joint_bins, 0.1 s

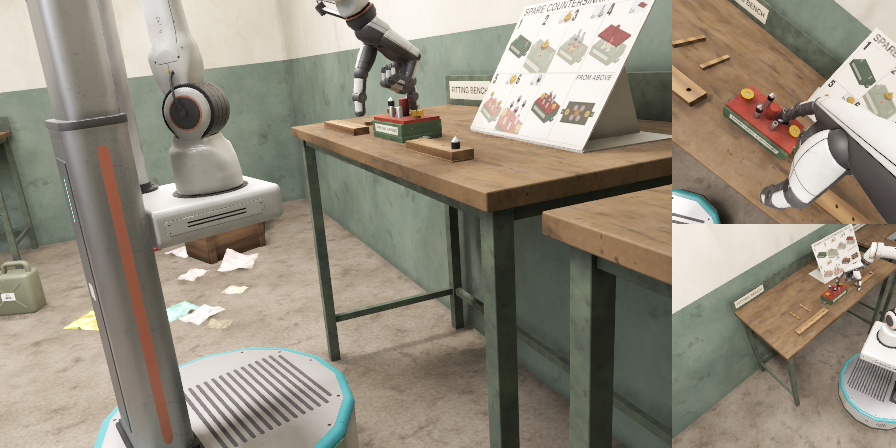R joints 44 -14 128 15 56 -66, 418 -205 944, -10 11 -99, 99 -12 -11, 80, tips 21 6 177, 42 157 172, 8 57 91, -14 54 84, -31 53 77. Torso joints 400. Base. Camera -375 -1227 1058, 50 82 -28, 83 -55 -11

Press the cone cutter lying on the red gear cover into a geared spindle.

123 124 132 122 122 149 148 128 128 128 128 128 128 128 128 128 128 128 128 128 128 128 128 128 128 128
